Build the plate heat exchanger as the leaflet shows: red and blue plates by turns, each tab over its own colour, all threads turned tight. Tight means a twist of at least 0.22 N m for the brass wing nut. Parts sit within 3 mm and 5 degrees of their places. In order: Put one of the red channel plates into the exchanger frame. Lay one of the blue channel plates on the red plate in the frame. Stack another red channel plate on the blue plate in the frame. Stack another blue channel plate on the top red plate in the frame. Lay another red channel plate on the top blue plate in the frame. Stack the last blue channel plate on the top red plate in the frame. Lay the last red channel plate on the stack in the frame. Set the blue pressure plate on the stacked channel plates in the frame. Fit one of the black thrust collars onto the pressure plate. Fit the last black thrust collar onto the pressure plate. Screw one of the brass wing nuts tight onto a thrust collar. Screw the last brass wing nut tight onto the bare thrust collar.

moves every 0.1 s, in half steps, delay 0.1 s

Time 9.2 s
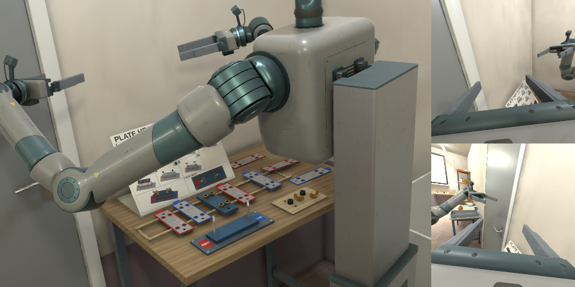C522 R464579644402515489489500599113e570643667 L379583611536507593593499464128e412624506

R552630517480522461500
R550630518480524461500
R549632517483524461500
R549632517483526461500
R549630517484528463500
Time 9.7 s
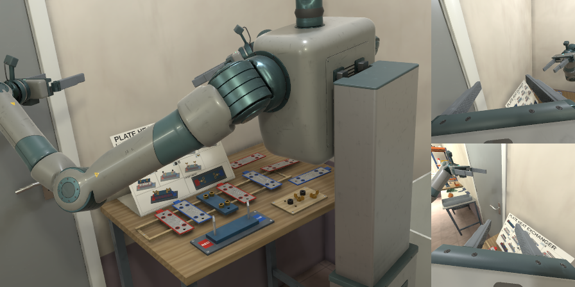C522 R473606648408539499505514599068e582649663 L380583611536507593593499464128e412624506

R550630518484528463500
R550630518485530464500
R550630518485530464500
R549630517487532466500
R549630517487534466500
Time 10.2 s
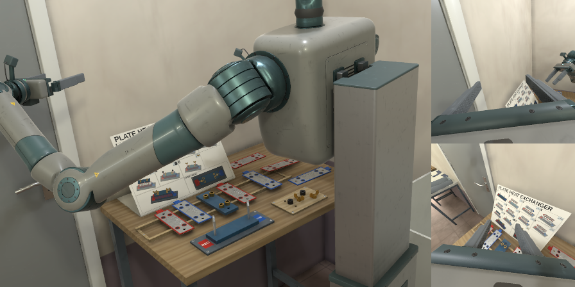C522 R483633651422562510529521593068e591655657 L380583611536507593593499464128e412624506

R549630517488534467500e528522471
R549630517491536467500e534506487
R549630517491536467500e538492505
R550630518492536469500e535482516
R550630518494536470500e525484518
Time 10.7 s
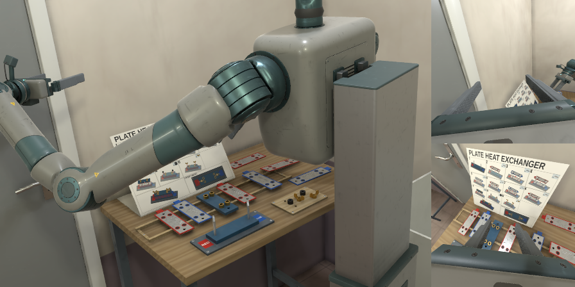C522 R493663655445581521558518580068e598659652 L379583611536507593593499464128e412624506

R549628517497536470500e515480524
R545622515498536472500e503472533
R541616514498534474500e493468537
R534610512499528479500e491484520
R525598509499522482500e488494508
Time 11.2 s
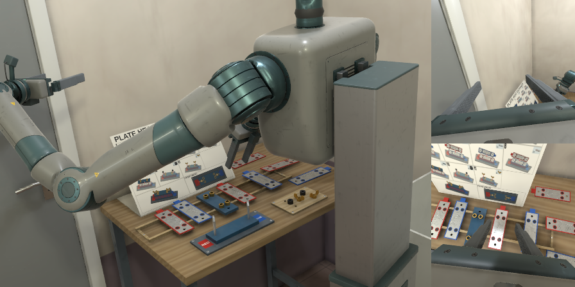C522 R502689659470591530579506561068e602654657 L379583611536507593593499464128e412624506

R517568503500514489500e490500501
hold
hold
hold
hold
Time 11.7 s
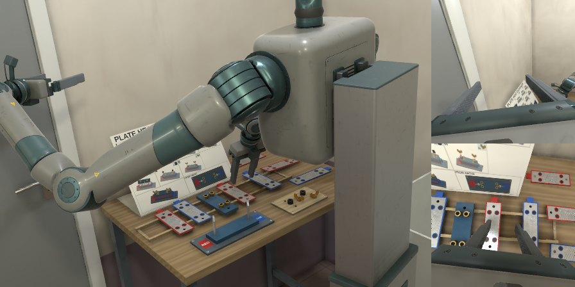C522 R505702660480593532585500553068e600653658 L379583611536507593593499464128e412624506

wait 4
R503496500
hold
hold
R501498499
hold
R497496497
R483482491499496501500e477492511
R468470484499492501500e458480526
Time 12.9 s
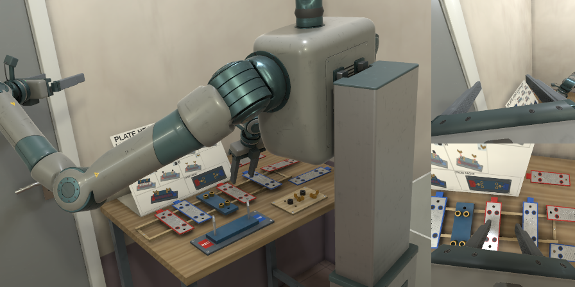C522 R505702660480593532585500553068e600653658 L379583611536507593593499464128e412624506

R457488481499490501500e451484521
R457514481500490500500
R469524485
hold
hold
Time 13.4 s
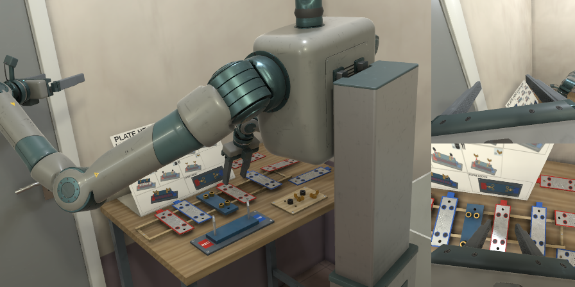C522 R498702657479593531582500558068e593652660 L379583611536507593593499464128e412624506

hold
hold
hold
R501518501
R501536501
